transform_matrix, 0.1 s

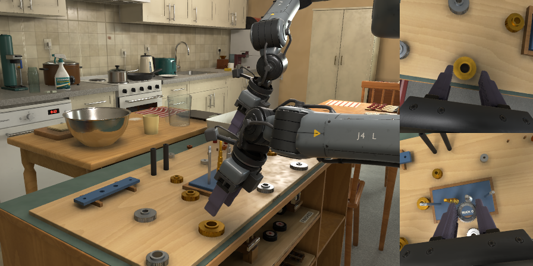R 438 -19 180, 47 -1 -88, -1 -100 1, 35. L 321 265 84, 47 -1 -88, -1 -100 0, 49. Base. Camera -54 890 425, 55 -80 -25, -82 -57 1
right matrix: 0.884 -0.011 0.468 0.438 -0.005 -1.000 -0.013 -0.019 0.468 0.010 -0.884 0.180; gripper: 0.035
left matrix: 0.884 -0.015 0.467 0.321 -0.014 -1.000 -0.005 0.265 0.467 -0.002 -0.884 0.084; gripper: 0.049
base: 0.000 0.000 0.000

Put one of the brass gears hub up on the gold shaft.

right matrix: 0.884 -0.012 0.468 0.452 -0.007 -1.000 -0.013 -0.020 0.468 0.009 -0.884 0.178; gripper: 0.023
left matrix: 0.884 -0.015 0.467 0.321 -0.014 -1.000 -0.005 0.265 0.467 -0.002 -0.884 0.083
